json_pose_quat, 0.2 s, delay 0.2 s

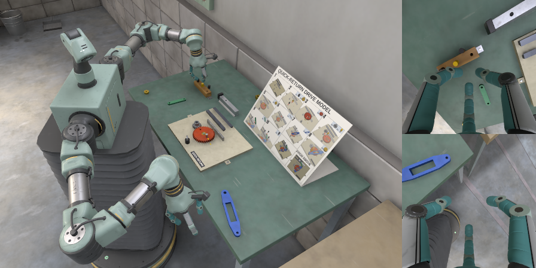R 421 -393 135, 30 -15 -94, -60 -79 -7, 75, tips 0 -46 147, 39 23 146, -39 22 146. L 416 486 105, 13 7 -99, 55 -83 2, 28, tips 0 22 147, 19 -11 146, -19 -11 147. Base. Camera 487 -923 1057, -4 71 -70, 100 4 -1
{"right": {"position": [0.421, -0.393, 0.135], "rotation": [0.021, 0.932, -0.320, 0.168], "gripper": 0.075, "thumb": [0.000, -0.046, 0.147], "index": [0.039, 0.023, 0.146], "middle": [-0.039, 0.022, 0.146]}, "left": {"position": [0.416, 0.486, 0.105], "rotation": [0.012, -0.954, -0.289, -0.074], "gripper": 0.028, "thumb": [0.000, 0.022, 0.147], "index": [0.019, -0.011, 0.146], "middle": [-0.019, -0.011, 0.147]}, "base": [0.000, 0.000, 0.000]}

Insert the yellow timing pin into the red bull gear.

{"right": {"index": [0.040, 0.023, 0.146], "middle": [-0.039, 0.023, 0.146]}, "left": {"position": [0.419, 0.530, 0.074], "rotation": [-0.001, -0.964, -0.266, -0.004], "gripper": 0.029, "middle": [-0.020, -0.011, 0.147]}}
